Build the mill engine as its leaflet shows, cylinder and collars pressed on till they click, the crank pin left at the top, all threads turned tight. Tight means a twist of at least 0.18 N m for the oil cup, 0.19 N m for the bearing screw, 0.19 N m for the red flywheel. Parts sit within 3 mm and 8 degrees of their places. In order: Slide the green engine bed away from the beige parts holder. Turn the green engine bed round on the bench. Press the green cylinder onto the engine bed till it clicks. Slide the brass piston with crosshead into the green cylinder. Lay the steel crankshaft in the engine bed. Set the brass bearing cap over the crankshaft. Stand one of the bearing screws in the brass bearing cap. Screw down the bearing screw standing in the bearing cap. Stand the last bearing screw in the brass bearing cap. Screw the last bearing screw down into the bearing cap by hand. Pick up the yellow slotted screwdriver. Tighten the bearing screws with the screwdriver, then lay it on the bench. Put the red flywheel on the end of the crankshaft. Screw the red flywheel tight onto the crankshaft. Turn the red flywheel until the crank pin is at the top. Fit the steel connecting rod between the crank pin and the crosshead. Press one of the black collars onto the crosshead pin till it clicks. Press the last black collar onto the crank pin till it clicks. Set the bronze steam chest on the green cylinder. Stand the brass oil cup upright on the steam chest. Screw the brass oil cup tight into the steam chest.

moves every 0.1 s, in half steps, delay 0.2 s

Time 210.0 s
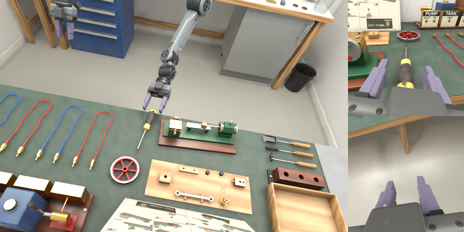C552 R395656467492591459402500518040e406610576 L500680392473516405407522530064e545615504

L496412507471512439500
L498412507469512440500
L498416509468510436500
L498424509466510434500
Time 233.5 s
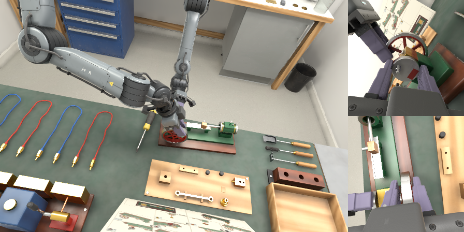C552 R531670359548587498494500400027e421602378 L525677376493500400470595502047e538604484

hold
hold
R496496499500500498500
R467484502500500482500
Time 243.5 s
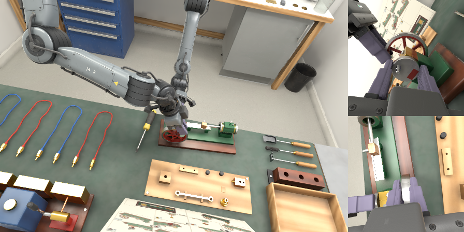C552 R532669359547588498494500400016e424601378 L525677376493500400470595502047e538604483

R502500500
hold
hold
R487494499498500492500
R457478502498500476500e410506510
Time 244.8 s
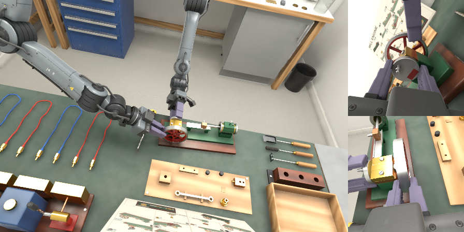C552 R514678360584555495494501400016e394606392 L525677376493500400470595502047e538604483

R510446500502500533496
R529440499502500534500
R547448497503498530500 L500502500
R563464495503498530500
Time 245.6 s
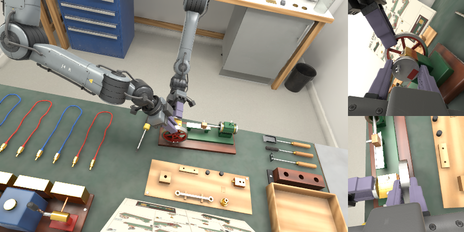C552 R524667360557582497495500400016e411602380 L525677376493500400470595502047e538604483

R506514501499502504500
hold
hold
hold
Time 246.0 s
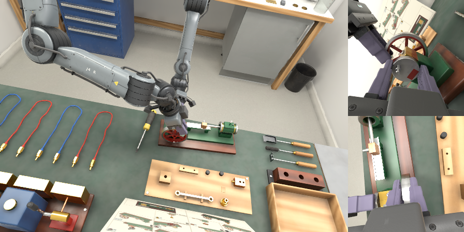C552 R532669359547588498494500400016e425601378 L525677376493500400470595502047e538604483

hold
R500500500
R488494501500500492500
R457478502498500476500e410506510
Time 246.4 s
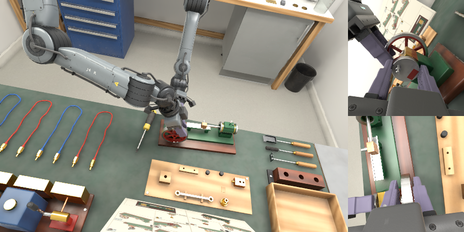C552 R532670359547588497494500400027e424601378 L525677376493500400470595502047e538604483

R427480505497500462500
R418508510497500455500
R432540508497500453486
R462568503496500451500
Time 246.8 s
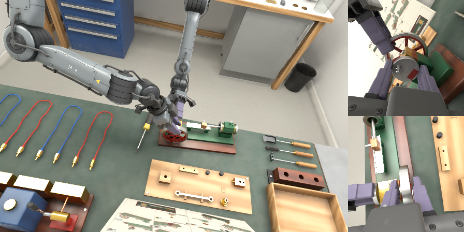C552 R523667360561579496494500400027e407603381 L525677376493500400470595502047e538604483

R484568502496500460500
R494538501497500478500
R498502500500500500500
R500472502501500520500
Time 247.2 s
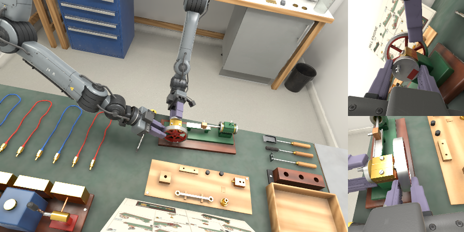C552 R514679361583555495494500400016e394606392 L525677376493500400470595502047e538604483

R508448500502500533496
R529440499504500534500
R547450497504500532500
R561464496503500530500
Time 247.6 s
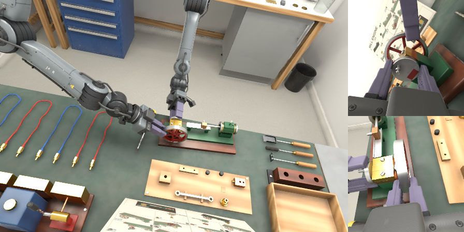C552 R514675361576564494493500400016e394605390 L525677376493500400470595502047e538604483

R571486495503500530500
R569512496504502532500
R553524497502502526511e601486475
R526520498501502514500
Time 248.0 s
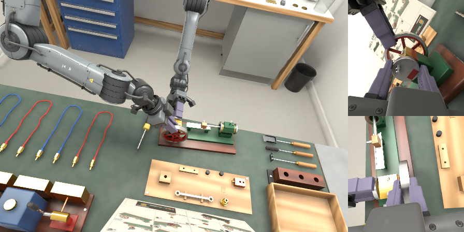C552 R525667360558582497494500400016e410602380 L525677376494500400470595502047e537604483

hold
hold
R502506501
hold
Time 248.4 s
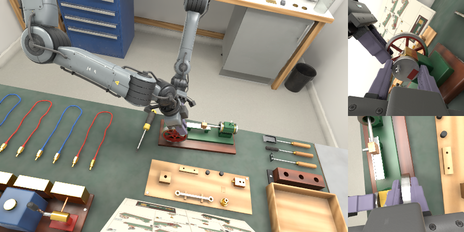C552 R531669359546589498494501400019e425600377 L525677376493500400470595502047e538604483

hold
hold
R488494501498500492500
R458480504498500476500
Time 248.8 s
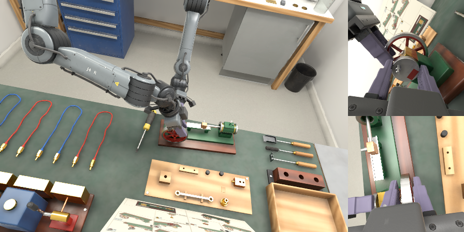C552 R532670359547588497493500400027e424600377 L525677376493500400470595502047e538604483

R428482507497500462500
R419506507497500455500
R432538506496500451486
R459566502496500451500
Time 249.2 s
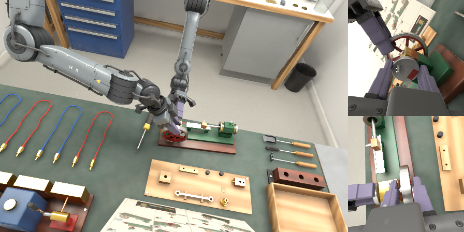C552 R523667360560580496493500400027e407602381 L525677376493500400470595502047e538604483

R482570502494500460500
R496540501497500478500
R499502502500500500500
R502468500501500520500
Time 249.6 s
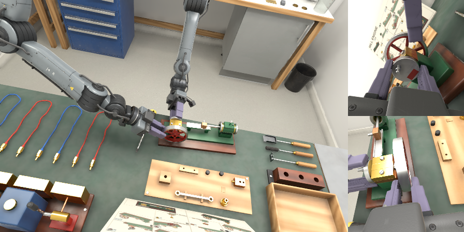C552 R514679361583555495494500400016e394606392 L525677376493500400470595502047e538604483

R510446500503500530496
R529440499504500534500
R547448497504498532500
R563464495503500530500
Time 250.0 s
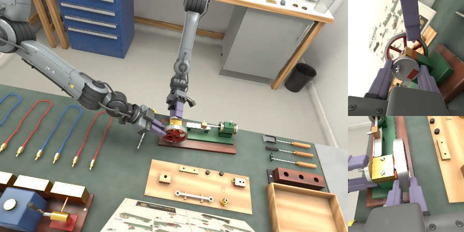C552 R514675361576564494493500400016e394604390 L525677376494500400470595502047e537604483

R573484495503502530500
R571510495504502532507
R559524496502502526500
R529522499499502515506
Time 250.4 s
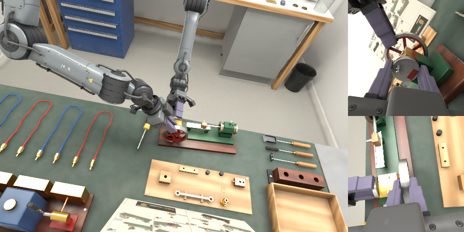C552 R524667360557582497494500400016e410602380 L525677376493500400470595502047e538604483

hold
hold
hold
R498514500500502500500
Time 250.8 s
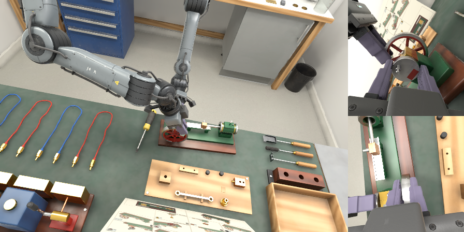C552 R532669360547588497494500400016e425601378 L525677376493500400470595502047e538604483

hold
hold
R500500500500500500500
hold
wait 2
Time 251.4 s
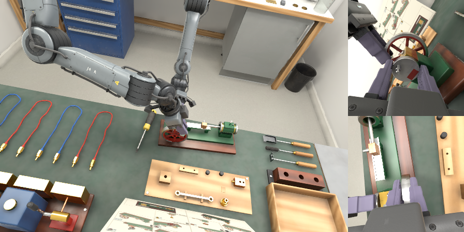C552 R532669360547588497494500400016e425601377 L525677376493500400470595502047e538604483

R500500500500500500511
hold
hold
hold
hold
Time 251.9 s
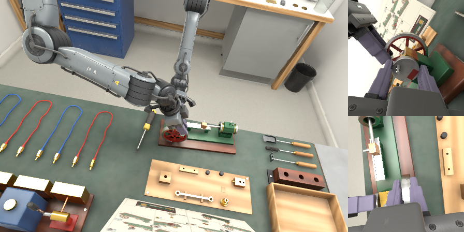C552 R532669360547588497494500400023e425601377 L525677376493500400470595502047e538604483

hold
R492498502499500496500
R462490503499502480500
R432488506497502464500
R417508508497500455500
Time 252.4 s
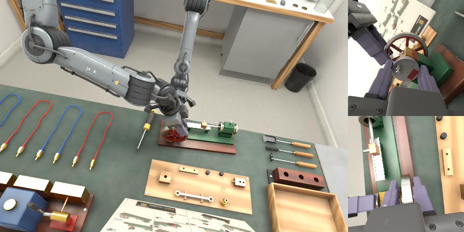C552 R532668360548588497494500400027e423601378 L525677376493500400470595502047e538604483

R428534507496500451486
R453562503496500450500
R480572501495500456500
R492546500496500474500
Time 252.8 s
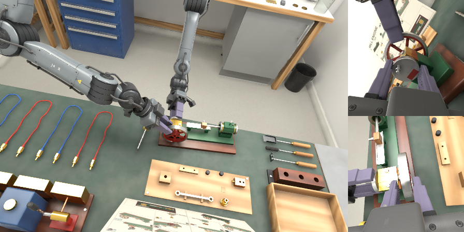C552 R516671361572569496493501400027e396604387 L525677376494500400470595502047e537604483

R496512501499502494500
R496486501501500512500
R498466500501500522495
R508454500502500524500
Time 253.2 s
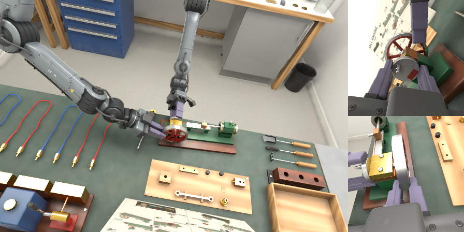C552 R514680361585553494493500400016e395607394 L525677376493500400470595502047e538604483

R516454498503498520500
R528458497502498518500
R536464497503500520506
R545466497503500520505
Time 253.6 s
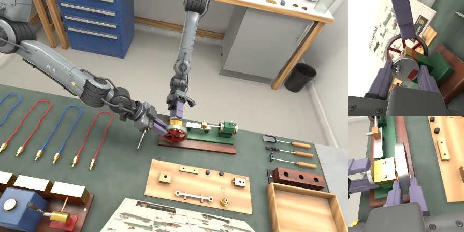C552 R514673361573568495493500400016e395604389 L525677376494500400470595501047e537604483

R547476497502500516500
R536490497501502506507
R518498500
hold
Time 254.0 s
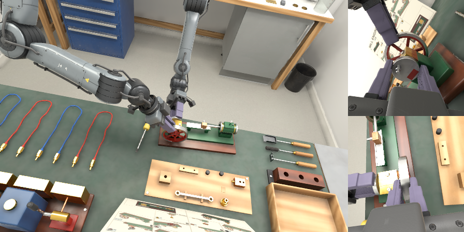C552 R521667360560580496494500400016e406603382 L525677376494500400470595502047e537604483

R504498501499500496505
hold
hold
R500496500500500500500
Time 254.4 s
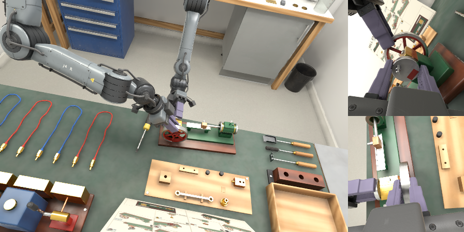C552 R523667360560580496494500400016e408603382 L525677376493500400470595502047e538604483

hold
hold
R500496500
R498496500500500500500
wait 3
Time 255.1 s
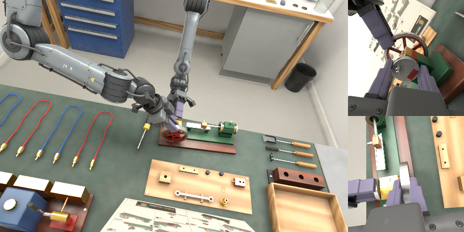C552 R523666360559580496493500400016e408603382 L525677376493500400470595502047e538604483

R500500500500500500511
hold
hold
R500500500
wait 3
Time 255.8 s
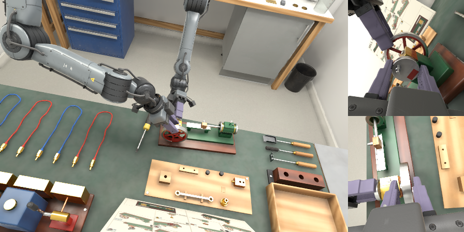C552 R523666360559580496493500400027e408603382 L525677376493500400470595502047e538604483

R484506502499500488500
R460512504500500475500
R446526507499500469500
R456540505496500468486
R474554502496500468500
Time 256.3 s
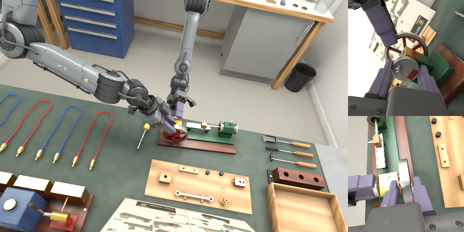C552 R519668361566575496493500400027e401604385 L525677376493500400470595502047e538604483

R492558500498500467500
R502540500498500476500
hold
R500490500499500506500
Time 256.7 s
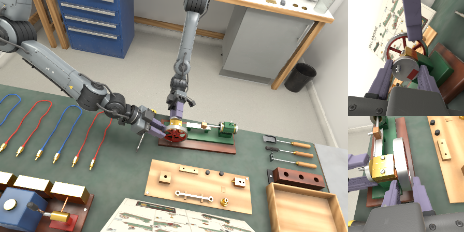C552 R513678361582556495494500400019e394606393 L525677376493500400470595502047e538604483

R500470502502500518500
R506456501502500524495
R516454500502500524500
R529454499502500518500
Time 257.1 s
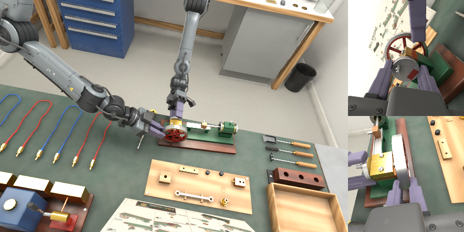C552 R513678361581558495493500400016e394606393 L525677376493500400470595502047e538604483

R539456499502500518500
R547466497504500517506
R555476497502500518505
R549484496502502510500
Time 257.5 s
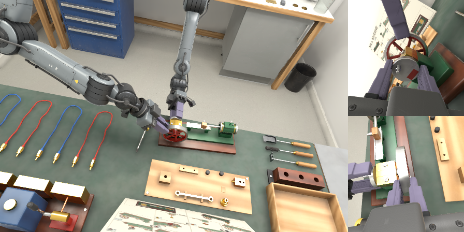C552 R516670361567574495493500400016e398604387 L525677376494500400470595502047e537604483

hold
R522494499
hold
R518494500501502496500
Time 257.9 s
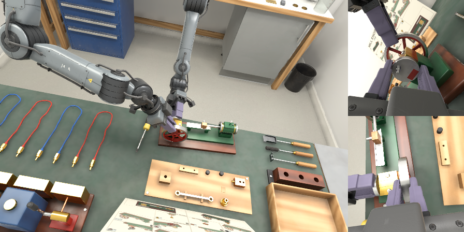C552 R521668360559581497494500400016e407603382 L525677376494500400468595502047e537604483

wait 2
R510496500501502496490
R504500499 L502500501501502494513
R502500500
R504500499500502498500
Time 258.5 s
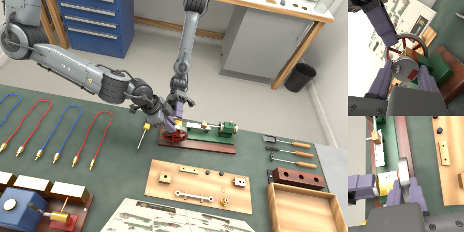C552 R521668360559581497494500400016e407603382 L525677376493500400468595502047e537604483

hold
L500500500
L500500498500500500500
hold
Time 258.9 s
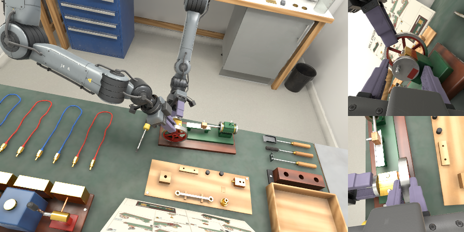C552 R521668360559580496494500400016e406604383 L525677376493500400470595502060e538604483

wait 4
L504498499
hold
L502500500
hold
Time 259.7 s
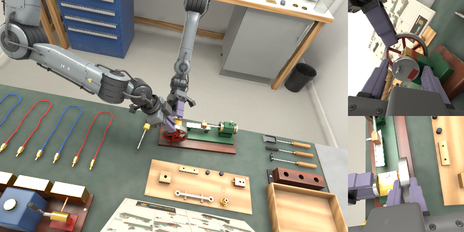C552 R521668360559580496494500400016e406604383 L525677376493500400470595502060e538604483

hold
L502500508
L502498518500500500462
L504494532502500500500
L503484538506498499500
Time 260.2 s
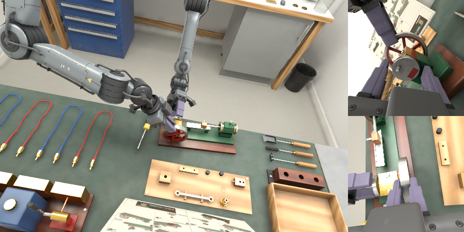C552 R521668360559580496494500400016e406604383 L525677377493500400470595502060e538604484

L505466538513500495500
L509444529519500493500
L513430511527500491500
L512426489534502488500
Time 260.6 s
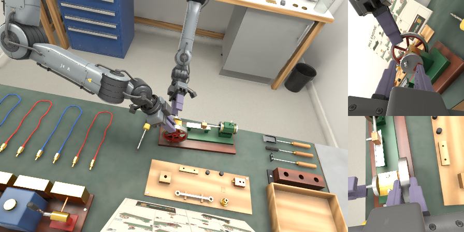C552 R521668360559580496494500400016e406604383 L526672385493508401472596509027e539597492

L514432464536502487500
L515442445536502489500
L514454431536504489500e500514490
L515462424536504489500
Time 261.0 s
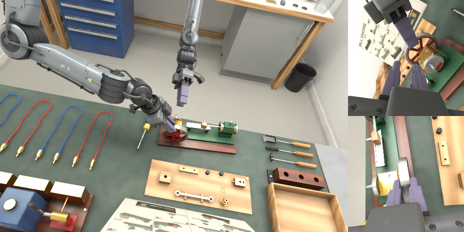C552 R521668360559580496494500400016e406604383 L529657381494534406480592534022e541585505

L515472418536504489500
L517480416536504489500
L516486414535506491500
L514492414535506491500e503578384
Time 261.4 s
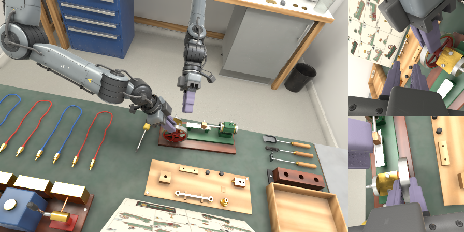C552 R521668360559580496494500400016e406604383 L532649364495558419489580558022e541592498

L514500412535506491500e497572369
L512504413535506491500e490562358
L516510414535506491500
L514516414535506493500
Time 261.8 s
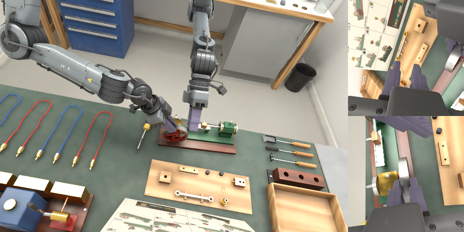C552 R521668360559580496494500400016e406604383 L535648345495577437496563577022e542609474

L512524415534506494500
L513530417534508494500
L512538423534508494500
L511546427532508494500
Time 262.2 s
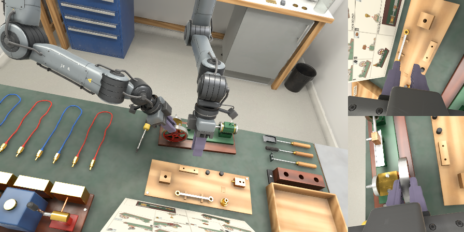C552 R521668360559580496494500400016e406604383 L538651328497590456502544590022e539617441

L510558438532508494500
L508568449530506495500
L507576461528506495500
L506578476524506498500
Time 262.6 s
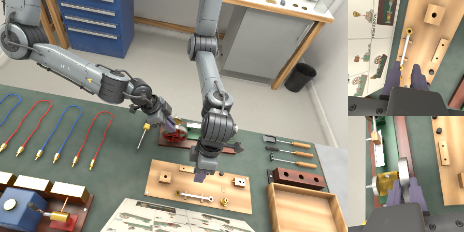C552 R521668360559580496494500400016e406604383 L540662312498598480509520598022e541613413

L505562488516504498500
L503540495510502498500
L502520500
hold
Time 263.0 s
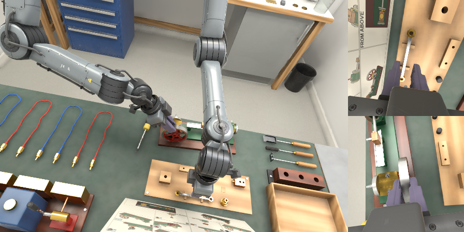C552 R521668360559580496494500400016e406604383 L541678306500600499514501599022e543605395

hold
hold
L500510500
L500520500500500502500
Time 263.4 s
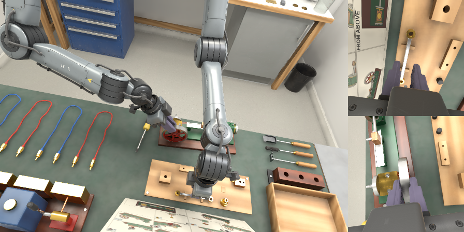C552 R521668360559580496494500400016e406604383 L541680306500600500514500599022e543604393

L502534500
L502544500
L500544502
L500532500
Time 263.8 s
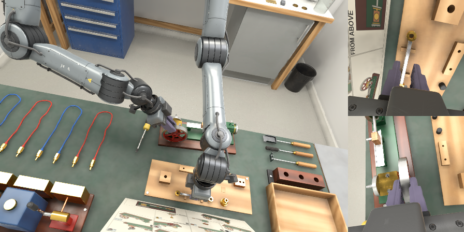C552 R521668360559580496494500400016e406604383 L541686306500600500514500599022e544603392

L500520500
L501510498
hold
hold
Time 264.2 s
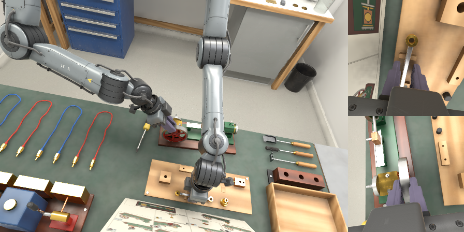C552 R521668360559580496494500400016e406604383 L541692306500600500514500599022e544600388

L500500500500500500478
hold
L502500500
hold
hold
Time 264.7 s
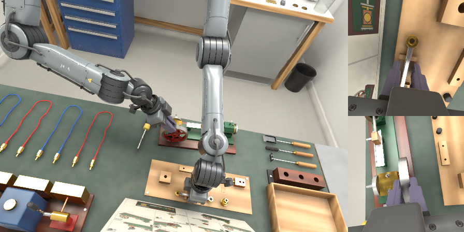C552 R521668360559580496494500400016e406604383 L541692306500600500514500599021e544600388

hold
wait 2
L502492500
L502482500
L500466502496500501500
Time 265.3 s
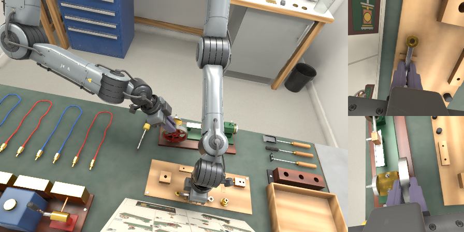C552 R521668360559580496494500400016e406604383 L541692306500600500514500599007e544600388

L499448504492500500500
L501430512486498501500e492542570
L501416520480498503500e488544587
L501416537474496502500
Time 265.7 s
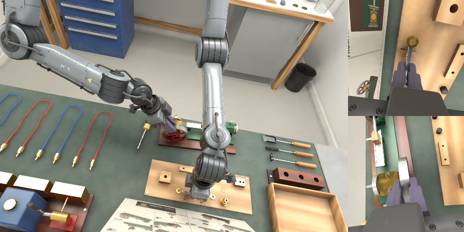C552 R521668360559580496494500400016e406604383 L541685306499600497514503599007e544604394

L501420547470496503500
L503430561468496504500
L501440570468496504500
L501452580466496504500
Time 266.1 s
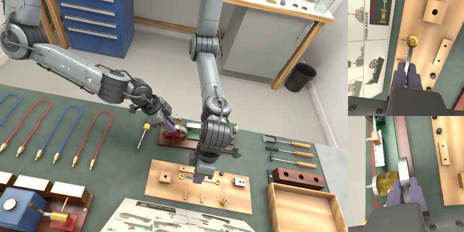C552 R521668360559580496494500400016e406604383 L541669312498598481511519597007e541614416

L501460582464496505500e479500643
L502466586464498505500e476486646
L500474586466498506500e482470644
L501482590466496506500e484454646
